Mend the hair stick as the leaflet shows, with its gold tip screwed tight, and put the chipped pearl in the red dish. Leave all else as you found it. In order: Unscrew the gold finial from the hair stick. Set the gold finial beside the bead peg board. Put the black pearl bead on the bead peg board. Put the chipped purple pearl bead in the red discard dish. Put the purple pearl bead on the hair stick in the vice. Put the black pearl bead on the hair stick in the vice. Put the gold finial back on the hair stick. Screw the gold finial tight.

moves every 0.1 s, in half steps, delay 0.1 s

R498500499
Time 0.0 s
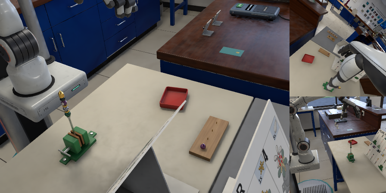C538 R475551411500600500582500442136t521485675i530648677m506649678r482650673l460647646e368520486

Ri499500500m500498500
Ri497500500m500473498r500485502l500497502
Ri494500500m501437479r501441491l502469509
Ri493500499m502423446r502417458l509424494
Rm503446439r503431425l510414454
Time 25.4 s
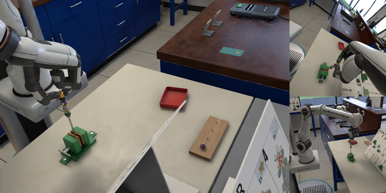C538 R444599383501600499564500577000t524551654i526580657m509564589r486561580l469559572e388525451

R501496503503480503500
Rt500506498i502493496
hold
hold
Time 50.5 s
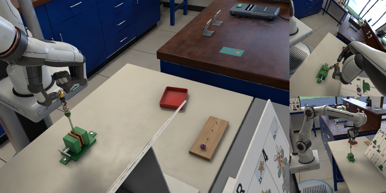C538 R445599383500600500560500580006t524546654i525586657m509561601r486558589l469556580e390526448

R496498501498578499500m500500502r500500503l501500502
R496498501498592499500m500500502l501500502
R496498501497592497500r500499502l500500502
R496498501495590496500l500499502
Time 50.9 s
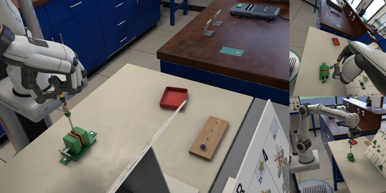C538 R444599383498600502593501538006t524547654i525587657m509561604r486558593l470556583e383521461

R495496503494582498500
R497496503496574499500
R497498503496568499500l501500500
R497500501496562499500
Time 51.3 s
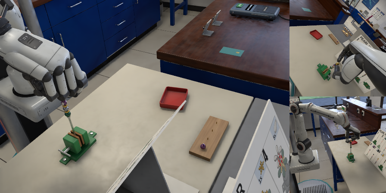C538 R444599383499600502597501477006t524547654i525587657m509561605r486557594l469555584e376519480

R497498501496554501500
R497498501496550501500
R499498504496548501500
R499500504497548501500
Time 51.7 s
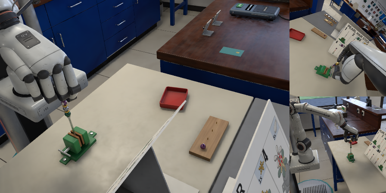C538 R443599383500600502578501438006t524547654i525587657m509561605r486557594l470556584e371520491

R499500502497548501500
R499498502497546501500
R499500502497546501500
R499500502497548501500
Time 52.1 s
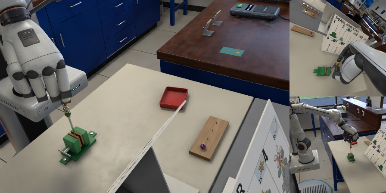C538 R443599383500600501551501414006t524547654i525587657m509561605r486557594l470556584e367521495

R499500502499550502500
R499500502499554502500
R500498500499556504500
R499498502499564504500
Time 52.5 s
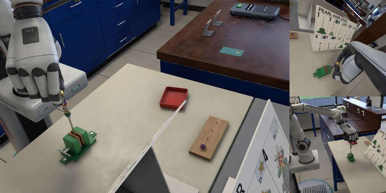C538 R442599384501600501515500401006t524547654i525587657m509561605r486557594l470556584e365521493

R499500502501582503500
R499500502501596503500
R502502501501602504500
R503502503501602504500
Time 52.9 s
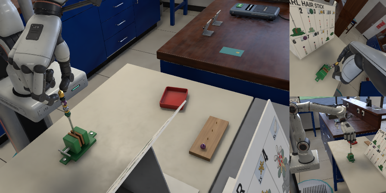C538 R442599384502600500457501410006t524547654i525587657m509561605r486557594l470556584e373519483

R503502503503604505500
R504502501503598503500t500504500i500495500
R504504501503582503500t500505500
R501504503503558503500i501495500
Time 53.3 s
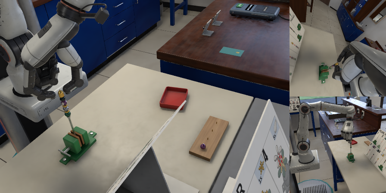C538 R443599385501600498406501465005t524547654i525586657m509561605r486557594l470556584e392521467

R499502502504528501500t500498500i501494499
R496502499504498501500
R496500499502468501500t501500500i500499499
R497498501500440500500t501504499i500499499m500501498r500501498l500500498
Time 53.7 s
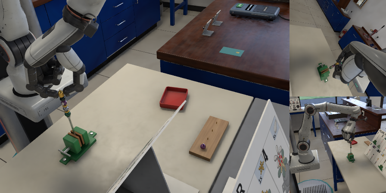C538 R443599385500600500401500488001t524548654i526580657m509561605r486557594l470556584e398524461

R496498501500414500500t501506498i501496497m500499495r500500496l500500496
R496498499501400498500i501495497m500500495r500500496l501501496
R496496499499396497500t500506498i501494498m500500495r500500496l501501496
R496496499499396497500m500500495r500500496l501501496
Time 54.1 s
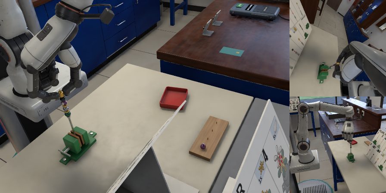C538 R443600384499600501430501429000t525550654i526580656m509561600r486557590l470556580e380519476

R498498499499398497500m500500496r500500496
R500498500497406495500m500500496r500501496l500501497
R500498500497422495500m500500496r499501496l500501497
R499498502497436497500
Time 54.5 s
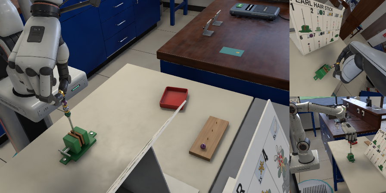C538 R443599383499600501496501400000t524551654i526580656m509562595r486558585l470557576e367520490

R499498502499442497500m500501496r499501496l500501497
R499498502499444496500
R500498500499450496500
R498498499499454497500m500502498r500502499l500501499
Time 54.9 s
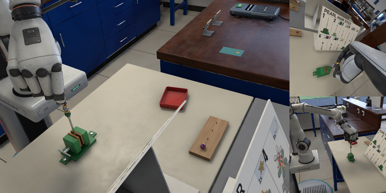C538 R443599383499600501535501406000t524551654i526580657m509562591r486558581l469559573e366521494

R498498499499454497500
R500498500501454498500
R500498500501454498500i501494497r500502499
R500500500501452496500
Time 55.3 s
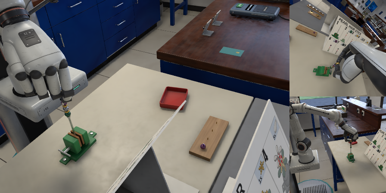C538 R443599383499600500565501424000t524551654i526580657m509564589r486560580l469560572e369521494

R500498500501450496500
R502498501501448498500
R502498501501442498500
R501498503503436499500
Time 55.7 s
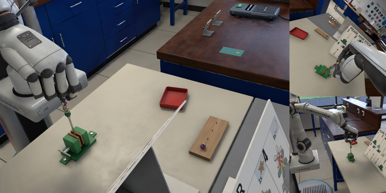C538 R443599383499600499588500453000t524551654i526580657m509564589r486561579l469560572e373520488

R501498503503434499500
R501498503504426499500
R501498503504418499500
R501498503502412501500
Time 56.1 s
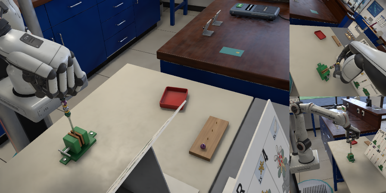C538 R444599383500600499600500503000t523551654i526580657m509564589r486561579l469560572e378519474

R501498503502408501500
R501496503504412501500
R501496503505422504500
R501496503503444503500
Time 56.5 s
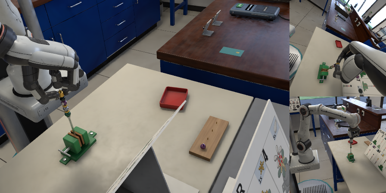C538 R444599383501600498576500565000t524551655i526580657m509564589r486561579l469560572e386523455

R501496503503474503500
hold
hold
Rt501503498i501497498
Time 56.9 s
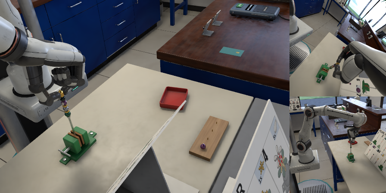C538 R445599383500600500557500582000t524550655i526580657m509564589r486561579l469560572e390526448

Rt500501500i500499500
R499494502500500500500t500499500i500501500
Rt500499500i500502500
R497498501t500498499i500502499
